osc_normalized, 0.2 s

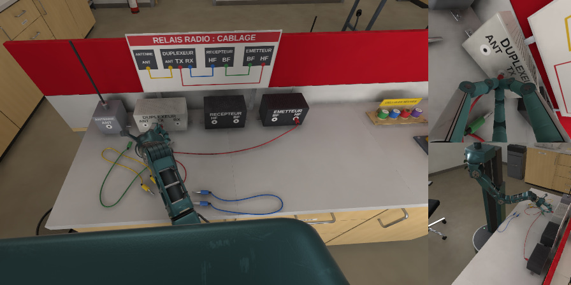R -139 613 54, 10 91 -39, 88 10 46, 2, tips 0 -10 151, 5 3 151, -10 6 152. Base. Head 86 52. Camera 36 69 654, 4 62 -79, 100 -7 0

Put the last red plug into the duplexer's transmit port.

[0.002, 0.027, 0.000, 0.000, 0.000, 0.000, 1.00, 0.000, 0.000, 0.000, -0.006, -0.003, -0.006, 0.007, -0.008, -0.005, 0.000, 0.000, 0.000, 0.000, 0.000]
